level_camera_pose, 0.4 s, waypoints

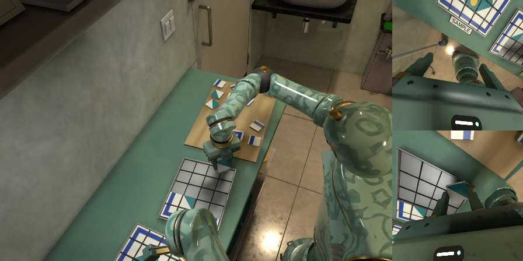R 19 888 619, 0 100 0, 93 0 37, 43. L -49 714 216, -1 100 0, 17 0 99, 110. Base. Camera 1801, -6 75 66, 100 8 0
R505722405500600500593500537043 L488679304499600500517500599110 B500500500

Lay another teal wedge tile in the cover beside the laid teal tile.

R494722386500600500564500577039
